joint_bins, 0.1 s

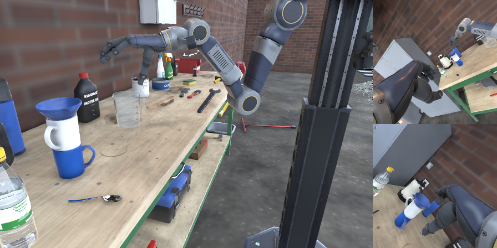R joints 66 24 -16 112 -3 -63 2, 390 -616 310, 27 -52 -81, 53 -62 58, 96, tips 15 -12 123, 21 105 124, 4 106 125, -13 107 122, -28 101 104. L joints 38 100 -100 96 -14 23 105, 474 -60 355, 12 -55 -82, -14 81 -57, 38, tips 15 -20 125, 20 -73 126, 4 -73 125, -13 -74 121, -28 -76 109. Torso joints 748. Camera 989 -226 422, -88 -30 -36, -32 95 1

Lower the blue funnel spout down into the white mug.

done
